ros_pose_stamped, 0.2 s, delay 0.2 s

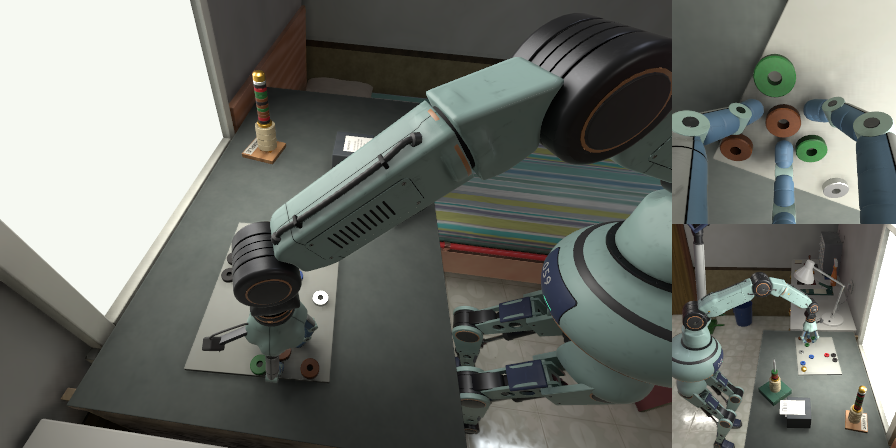R 557 275 23, 0 0 -100, 17 -99 0, 41, tips 0 -29 146, 24 14 146, -25 14 146. Base. Camera 445 460 573, 12 -66 -74, -97 -24 5
pose: {position: {x: 0.5569, y: 0.2751, z: 0.0234}, orientation: {x: -0.996, y: -0.085, z: -0.001, w: 0.000}}
gripper: {position: 0.0410}
thumb: {thumb_x: 0.0000, thumb_y: -0.0288, thumb_z: 0.1463}
index: {index_x: 0.0242, index_y: 0.0139, index_z: 0.1463}
middle: {middle_x: -0.0249, middle_y: 0.0144, middle_z: 0.1462}
base: {forward: 0.0000, left: 0.0000, turn_left: 0.000}

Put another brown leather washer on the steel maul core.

pose: {position: {x: 0.5569, y: 0.2751, z: 0.0221}, orientation: {x: -0.996, y: -0.085, z: -0.001, w: 0.001}}
gripper: {position: 0.0325}
thumb: {thumb_x: 0.0000, thumb_y: -0.0248, thumb_z: 0.1463}
index: {index_x: 0.0202, index_y: 0.0118, index_z: 0.1462}
middle: {middle_x: -0.0209, middle_y: 0.0122, middle_z: 0.1462}
base: {forward: -0.0002, left: -0.0002, turn_left: 0.000}
